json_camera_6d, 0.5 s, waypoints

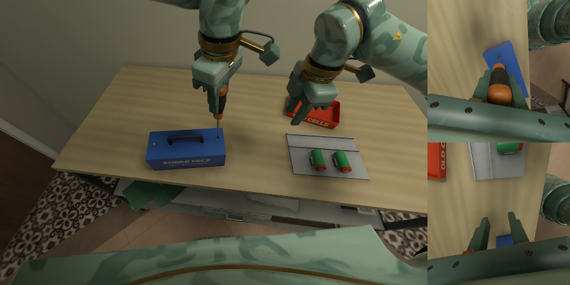R 212 -74 439, 0 54 84, 8 84 -54, 34. L 10 -92 387, 0 53 85, -51 73 -46, 28. Base. Camera 521, 0 -54 -84
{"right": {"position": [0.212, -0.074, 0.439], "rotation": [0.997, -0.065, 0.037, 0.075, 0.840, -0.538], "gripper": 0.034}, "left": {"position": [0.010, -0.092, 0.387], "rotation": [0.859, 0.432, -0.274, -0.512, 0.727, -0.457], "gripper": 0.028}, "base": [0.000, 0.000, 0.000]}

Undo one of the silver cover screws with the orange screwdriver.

{"right": {"position": [0.212, -0.074, 0.439], "rotation": [0.997, -0.065, 0.037, 0.075, 0.840, -0.538], "gripper": 0.034}, "left": {"position": [0.012, -0.091, 0.391], "rotation": [0.020, 0.845, -0.534, -1.000, 0.016, -0.012], "gripper": 0.000}, "base": [0.000, 0.000, 0.000]}
